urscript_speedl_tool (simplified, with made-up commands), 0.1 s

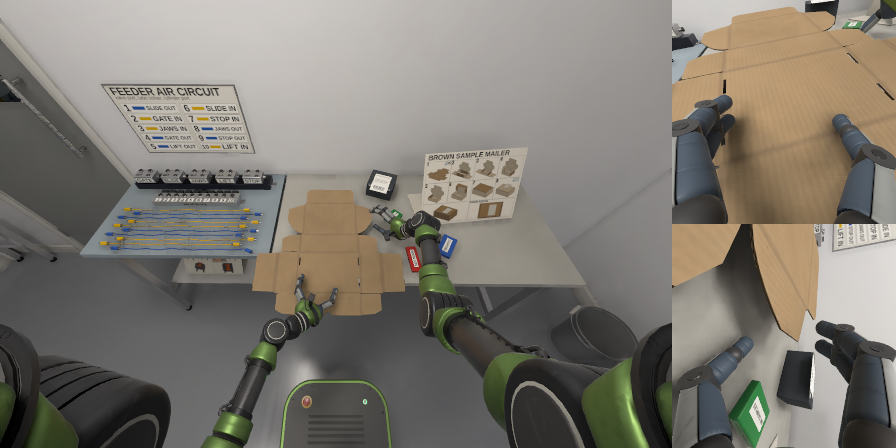R 164 790 641, -68 30 67, -19 -95 23, 69, tips 0 -44 145, 12 42 147, -12 42 146. L -64 825 362, 19 32 93, 94 19 -27, 110, tips 0 64 146, 12 -63 146, -12 -63 147. Base. Head 0 52. Camera 1645, 0 79 61, 100 0 0

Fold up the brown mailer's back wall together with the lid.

right: speedl(in_tool([0.077, 0.020, 0.076, 0.00, 0.00, 0.00]), a=5)
right: rq_move(115)
right: set_thumb([0.000, 0.000, 0.000])
right: set_index([0.000, 0.000, 0.000])
right: set_middle([0.000, 0.000, 0.000])
left: speedl(in_tool([0.000, 0.000, 0.000, 0.00, 0.00, 0.00]), a=5)
left: rq_move(28)
left: set_thumb([0.000, 0.000, 0.000])
left: set_index([0.000, 0.000, 0.000])
left: set_middle([0.000, 0.000, 0.000])
set_base([0.000, 0.000, 0.00])
set_head([0.00, 0.00])
